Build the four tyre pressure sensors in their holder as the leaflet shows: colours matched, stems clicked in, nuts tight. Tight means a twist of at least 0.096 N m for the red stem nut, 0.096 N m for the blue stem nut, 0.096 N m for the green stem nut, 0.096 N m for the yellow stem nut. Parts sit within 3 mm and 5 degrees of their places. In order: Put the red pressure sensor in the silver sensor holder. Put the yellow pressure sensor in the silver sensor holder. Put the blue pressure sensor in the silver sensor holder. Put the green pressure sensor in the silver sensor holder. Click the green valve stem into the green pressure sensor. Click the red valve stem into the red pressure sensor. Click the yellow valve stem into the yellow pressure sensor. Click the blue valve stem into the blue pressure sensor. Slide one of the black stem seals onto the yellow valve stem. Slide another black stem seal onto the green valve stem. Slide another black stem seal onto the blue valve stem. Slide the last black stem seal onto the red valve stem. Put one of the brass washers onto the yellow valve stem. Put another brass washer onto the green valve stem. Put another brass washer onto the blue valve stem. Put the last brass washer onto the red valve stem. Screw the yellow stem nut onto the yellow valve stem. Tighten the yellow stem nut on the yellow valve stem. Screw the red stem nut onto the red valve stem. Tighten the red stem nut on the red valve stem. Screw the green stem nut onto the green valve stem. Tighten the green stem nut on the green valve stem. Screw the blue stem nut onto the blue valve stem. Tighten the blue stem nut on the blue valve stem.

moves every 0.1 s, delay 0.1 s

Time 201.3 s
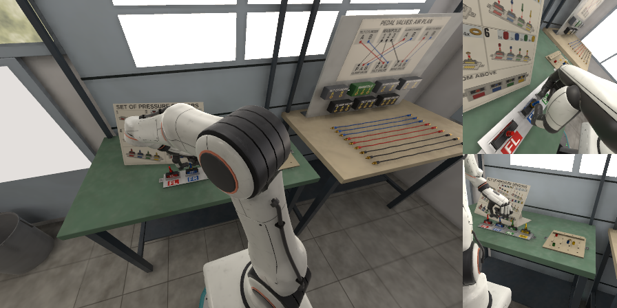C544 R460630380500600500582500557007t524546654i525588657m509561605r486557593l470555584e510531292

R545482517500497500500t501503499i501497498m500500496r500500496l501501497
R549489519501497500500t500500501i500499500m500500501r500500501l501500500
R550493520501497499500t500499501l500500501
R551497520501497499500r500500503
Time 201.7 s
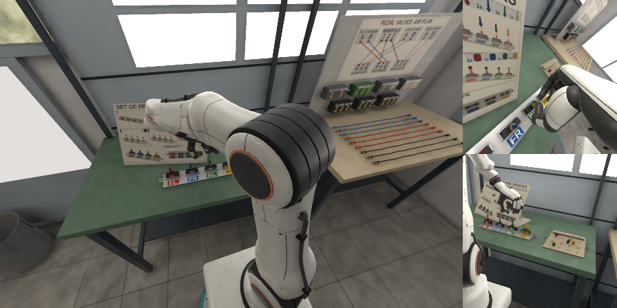C544 R478623388499600500579501561004t524548654i526586656m509561603r486557592l470556583e520528287

R551500520501497499500
R550503519501497499500
R550505520501497499500
R550507520502497499500
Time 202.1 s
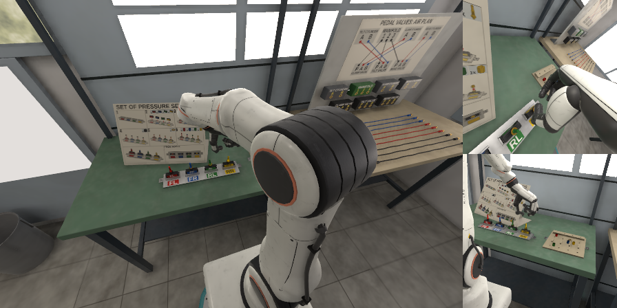C544 R500624396500600499576501565006t524547655i525586657m509561605r486557594l469556585e525528285

R551509520502497499500
R550511519502497499500
R548513519502498499500
R548515519502498498500
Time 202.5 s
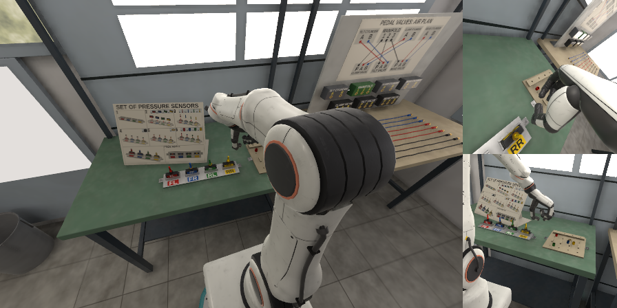C544 R521628405499600500573501569006t524546655i525586657m509561605r486557594l469556585e527528287

R548517519501497498500
R548518519501497499500
R547519518502497499500
R545520517502497499500
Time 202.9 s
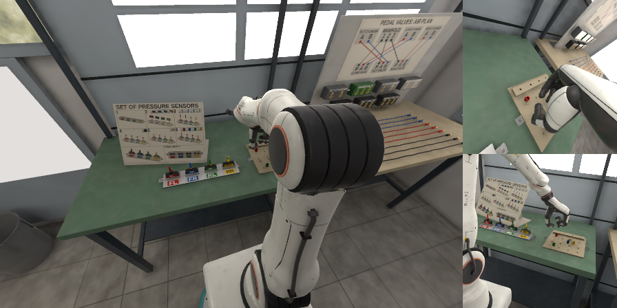C544 R542636414500600499569500572006t524546655i525586657m509561605r486557594l469556585e530529294

R541519516502498499500
R532516513502498499500
R522512509
R511505504
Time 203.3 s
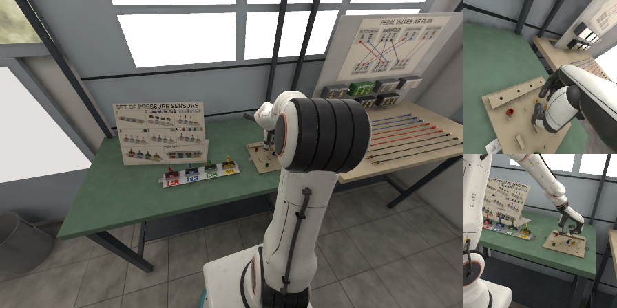C544 R558643420500600500566500575006t524546655i525586657m509562605r486557594l469556585e533531301

R503501501
hold
hold
hold
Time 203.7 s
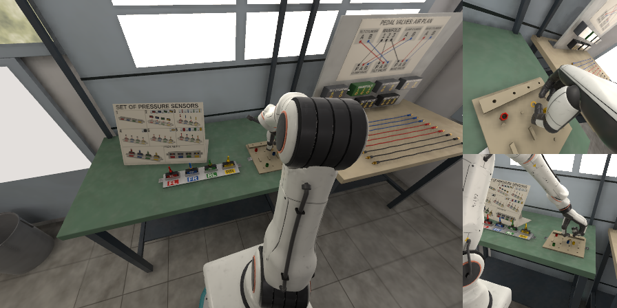C544 R560644421501600501567499575006t524546655i525586657m509561605r486557594l469556585e533531302

hold
R499499500
hold
R499500499
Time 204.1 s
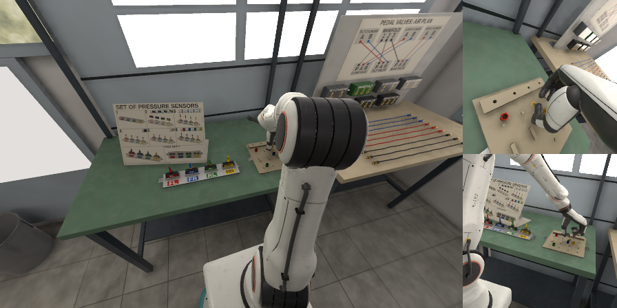C544 R559644421501600501567498575006t524546655i525586657m509562605r486557594l469556585e533531302

hold
R500499499
hold
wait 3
R500506499
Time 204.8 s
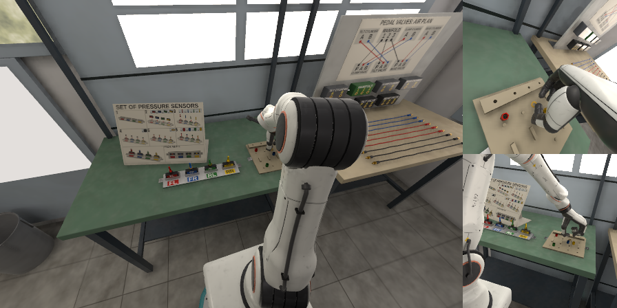C544 R559644421501600501567498575006t524546655i525586657m509561605r486557594l469556585e533531302

R500512498
R500513498
R500511498
R500509499
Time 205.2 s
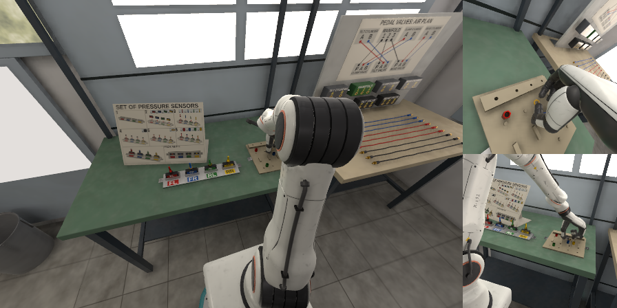C544 R559650421501600501567499575006t524546655i525586657m509562605r486557594l469556585e533532304

R500506499
R500503499
Ri500501500
hold
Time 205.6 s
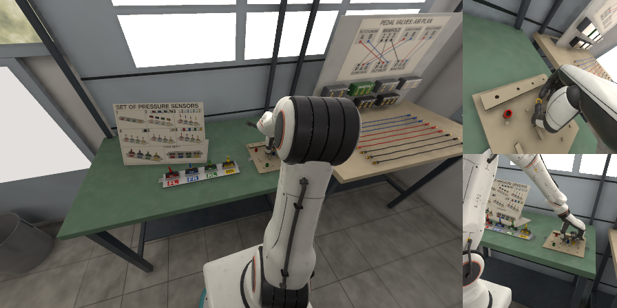C544 R559651421501600502566498575006t524547654i525586656m509562605r486557594l469556585e533533305

hold
R500501499t500503500i500498501
Rt500505500i500496501
hold
Rt500503500i500496500
Rt500498500i500500501
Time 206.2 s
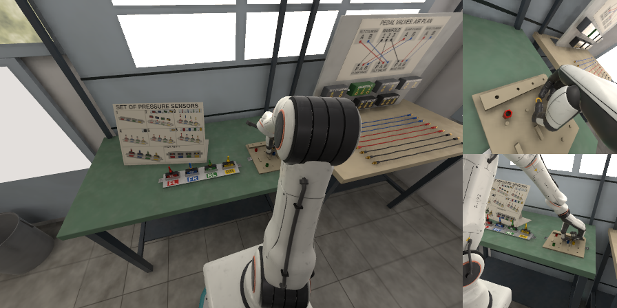C544 R559651421501600502566498575000t524551655i526583656m509562605r486557594l469556585e533533305

Rt500500499i500498499m500500498r500500498l501500499
Rt500502499m500499495r500500496l501501496
Ri500497499r500500496
Rm500500495r500500496l501501496
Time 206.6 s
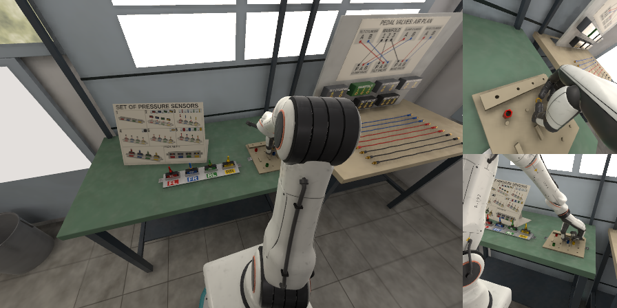C544 R559651421501600501566498575000t524550654i526582656m509561601r486557590l470556581e533533305

Rm500500495r500500496l500501497
Rr500500496l500501497
Rm500500496r500501496l500501497
hold
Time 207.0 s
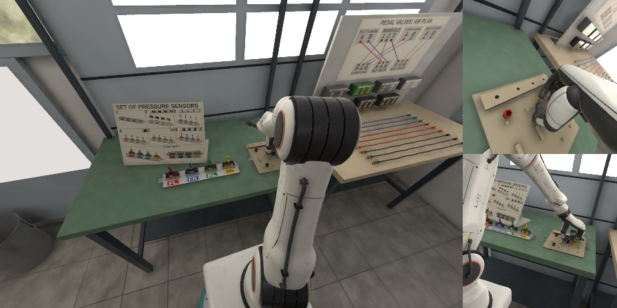C544 R559651421501600501566498575000t524550654i526582656m509561596r486557586l470558578e533533305

Rt501503499m500501497r500501498l500501497
R500497499m500502498r499502498
R500493499
R500488499
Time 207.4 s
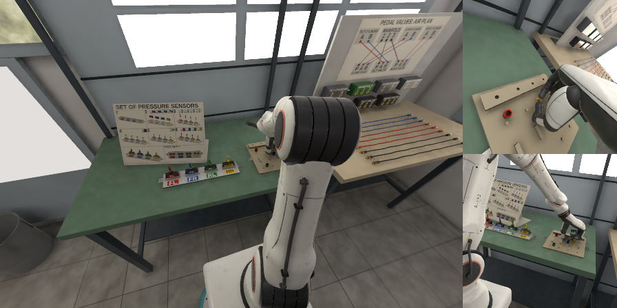C544 R559650421501600501567498575001t525551654i526582656m509563593r486559583l469559575e533532304

R498483498t500502499
R491476496500500501500i500498500m500500502r500500501l501499501
R481471492500500502500r500500502l501499502
R469469488m500499503
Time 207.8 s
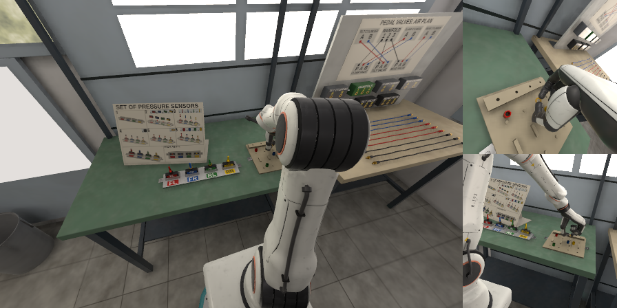C544 R555640419500600502567499575001t524551655i526582656m509563594r486559584l469558576e532530298

R461472484499500502500l501499502
R456477482498499503500
R454480481498499503500t500503499i501497499
R452484481499500503500m500501500l500500499
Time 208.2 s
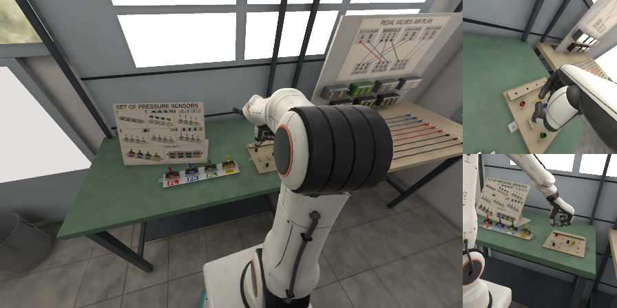C544 R537630412497600501566501575000t524551655i526582657m509562596r486559585l470557577e529528288

R451487481499500503500m500501499r500500499l500501499
R452490481498500504500t500504498i500497498m500501498r500500498l500501498
R451490481498499504500i500497499m500500498r500501498
R451492481498499503500m500500498
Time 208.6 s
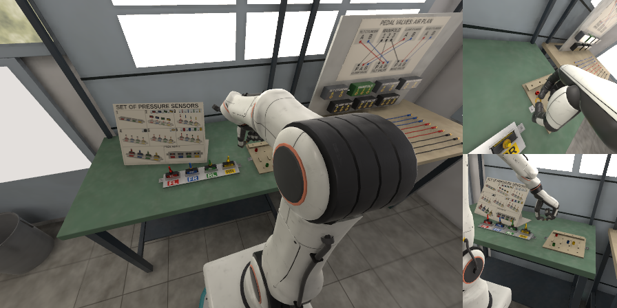C544 R515625404494600501566503575000t524550655i526581656m509563594r486559584l469558576e528527281

R451494481498500503500
R451496481498500504500
R450498481498499504500
R450499480499499504500
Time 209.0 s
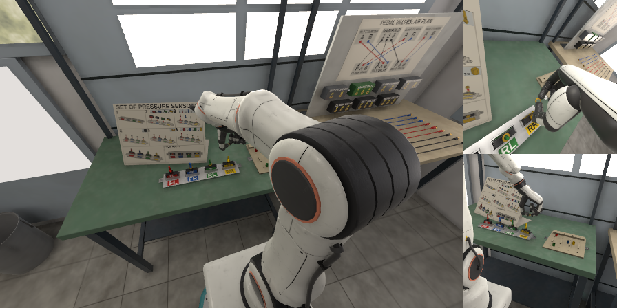C544 R494623396490600500566506575000t524550655i526581656m509563593r486560583l469558575e527527280

R451501481
R451502481498500503500
R450503481498500504500
R451504481498499504500
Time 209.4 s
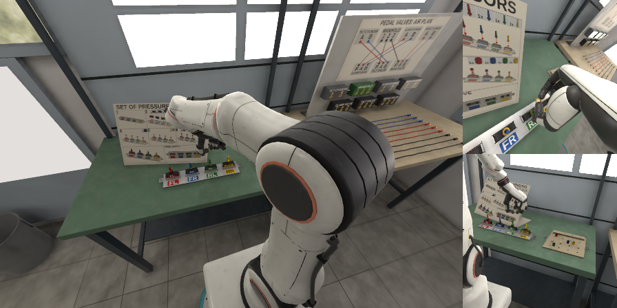C544 R472623387487599500566509574000t524550655i526581656m509563593r486560583l469558575e524527282

R451506480498499504500
R452508481
R452509481499500503500
R454511482499500504500
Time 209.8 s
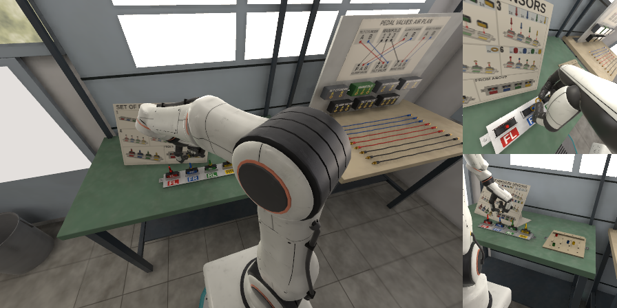C544 R451627379484599499566512574000t524550655i526581656m509563593r486560583l469558575e516529286

R458511484
R467509487499499503500
R477507490
R489503495
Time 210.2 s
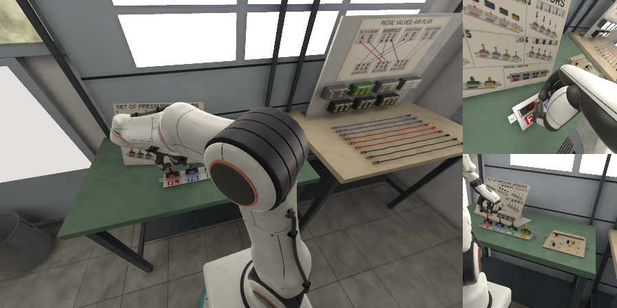C544 R435631373481598498565514575000t524550655i526581656m509563593r486560583l469558575e509531289

hold
R501499500
hold
R501500500500500501500
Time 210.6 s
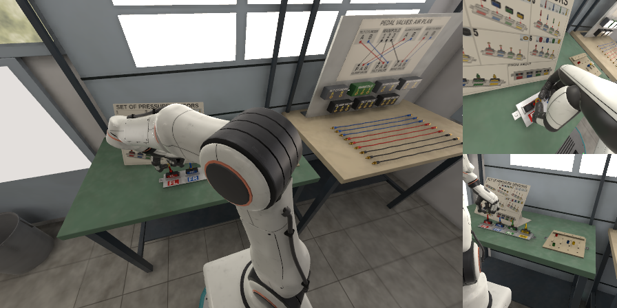C544 R434631373480598498565515575000t524550655i526581656m509563593r486560583l469558575e509531289

hold
hold
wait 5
R503499499
hold
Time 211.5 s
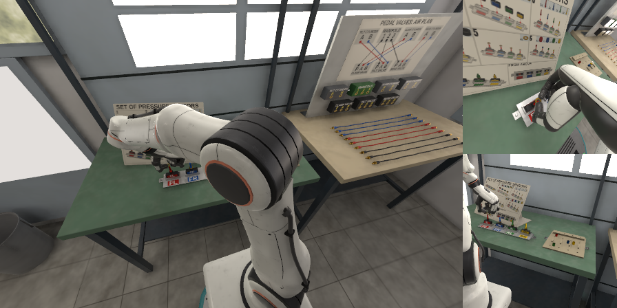C544 R435631373480598498565515575000t524550655i526581656m509563593r486560583l469558575e509531289

hold
R501499500
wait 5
R502505500
R503512499
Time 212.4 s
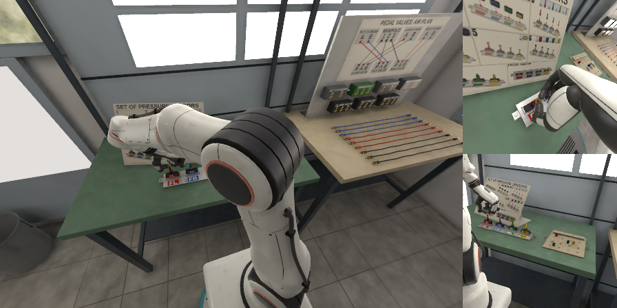C544 R435631373480598498565515575000t524550655i526581656m509563593r486560583l469558575e509531289

R502517499
R501518500
R501516500
R502511499t501503498i500498499
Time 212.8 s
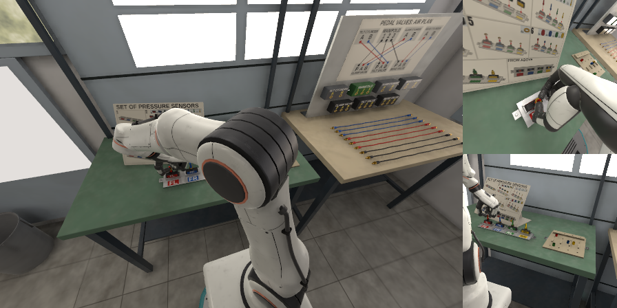C544 R435639373480598498565515575000t524550655i526581656m509563593r486560583l469558575e507532291

R502505499t500501500i500499500
Rt500499500i500501501
Rt500499500i500503501
Rt500498500i499504501
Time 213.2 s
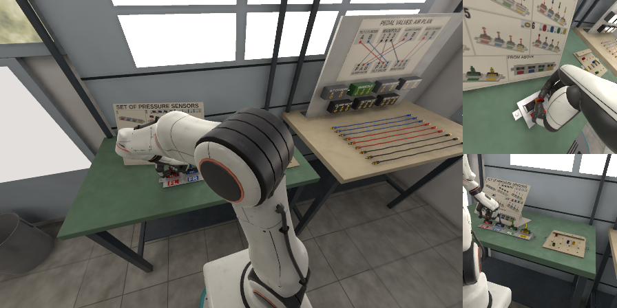C544 R435641373479598498565515575001t524549655i526580655m509563593r486560583l469558575e507532291

Rt500498500i499505502
Rt500495500i498508502m500500502r500499502l500499501
Rt500497500m500498505r500497504l501498505
R501499500m500500508r500497505l501498506
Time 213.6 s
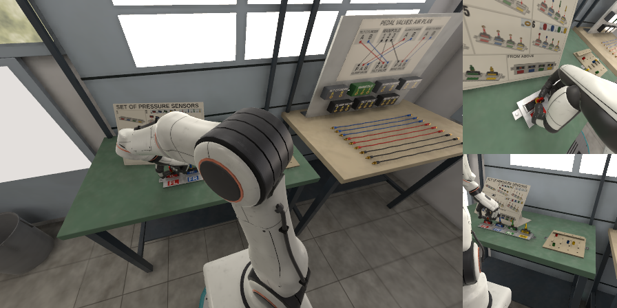C544 R435641373480598498565515575008t524546655i525587656m509563594r486559584l469557576e507532291

Rm500500508r500497505l501499505
Ri500499500m499500507r500500503
Rt501500500i500499500m499500503r500500503l500500503
Rm500500503r500500503
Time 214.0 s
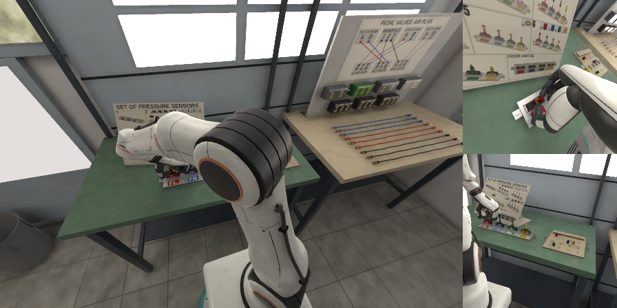C544 R435641373480598498565515575009t524545655i525589657m509562603r486556590l470556582e507532291

Rr500500503
Rm500500502r500501502l501500501
R501497499
R501490500
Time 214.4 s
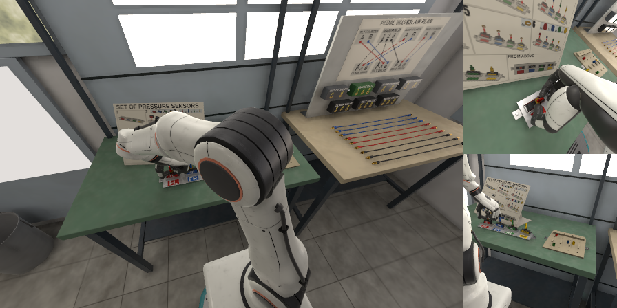C544 R435641373480598498565515575009t525545655i525589657m509562605r486557593l470556584e507532291

R502480500
R507469502500498500500
R515464504500495499500
R529471509500491498500
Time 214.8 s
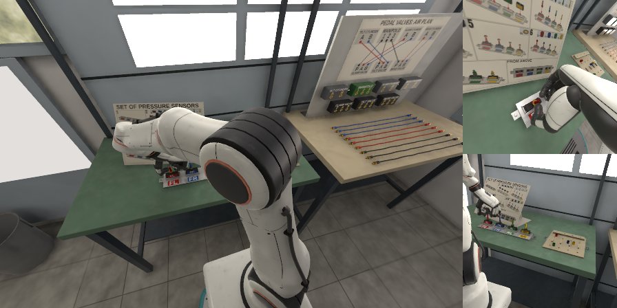C544 R437631374480598498563515576009t525545655i525589657m509561605r486557593l470556584e512530288

R541481513500488498500
R548487515501487498500
R549490515501487498500
R549494515501487498500
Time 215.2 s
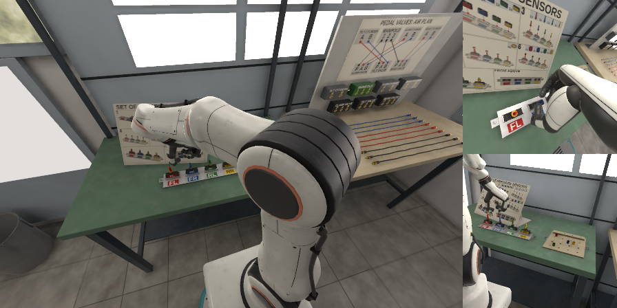C544 R455624379483598494548513587009t525545655i525589657m509561605r486557593l470556584e524527280

R550496516502487498500
R550497516502487498500
R550499515502487498500
R549501515502487498500
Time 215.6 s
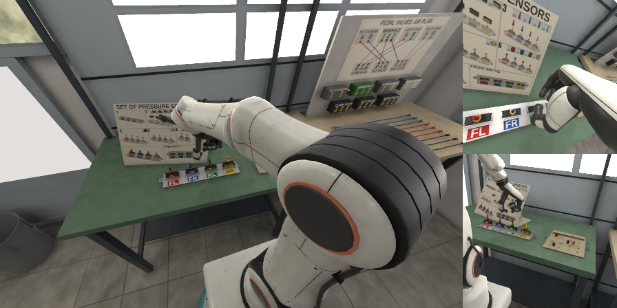C544 R476622386487599492529512595009t525545655i525589657m509561605r486557593l470556584e531527273

R550502515502487497500
R549503515503488497500
R550505516503488498500
R549506515502488498500
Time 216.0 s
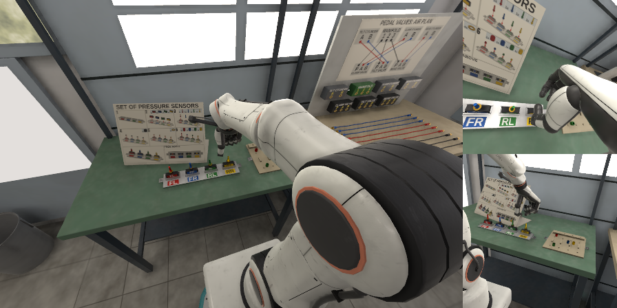C544 R497624393491599492510509599009t525545655i525589657m509561605r486557593l470556584e531527270

R548507514502488498500
R546508514503488498500
R546509514503488498500
R546510513502488498500
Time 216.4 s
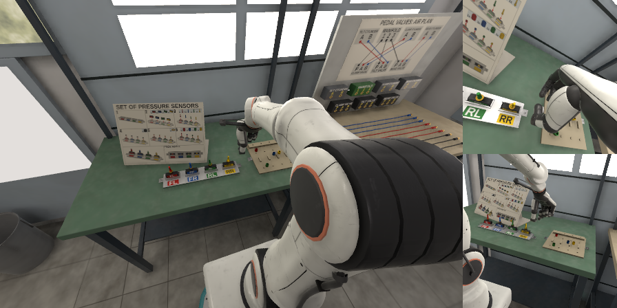C544 R518627400495600493491506599009t525545655i525589657m509561605r486557593l470556584e531527276

R546511513502487498500
R546512513503487498500
R548514514503487498500
R547515514502487499500
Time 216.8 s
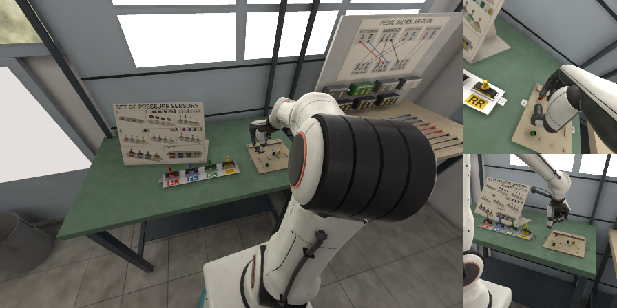C544 R538632406497600496471503596009t525545655i525589657m509561605r486557593l470556584e534528288

R547516514502487499500
R545516513502487499500
R543516512502488499500
R535513510502490499500
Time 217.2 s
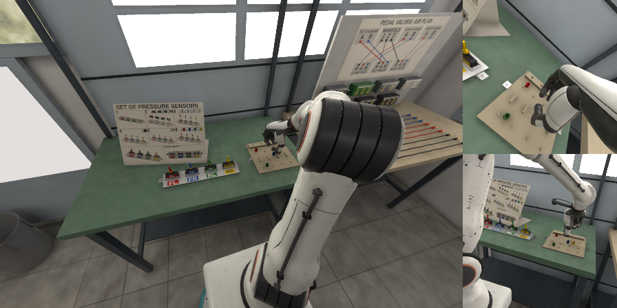C544 R558639412499600498452501588009t525545655i525589657m509561605r486557593l470556584e544533302

R527510507502492499500
R516506503
R506502501501499499500
R500499499
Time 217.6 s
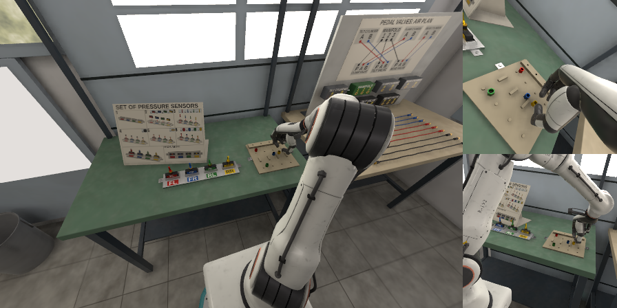C544 R568644415499600500444500583009t525545655i525589657m509561605r486557593l470556584e549536308

hold
hold
hold
R499499499
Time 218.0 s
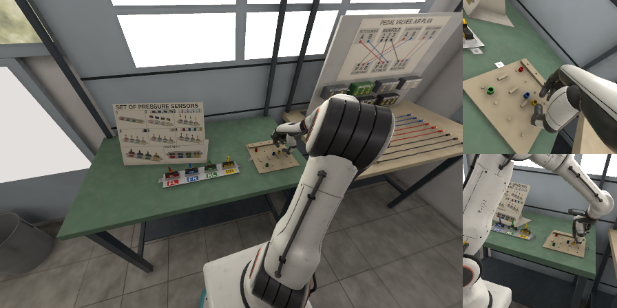C544 R568643415500600500444500583009t525545655i525589657m509561605r486557593l470556584e548536307

R498499499
hold
R499499499
hold
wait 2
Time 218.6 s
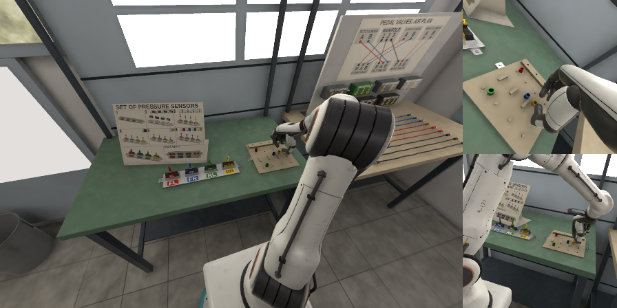C544 R567643415500600500444500583009t525545655i525589657m509561605r486557593l470556584e548535307

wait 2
R499508499
R498515500
R498517500
R499512500
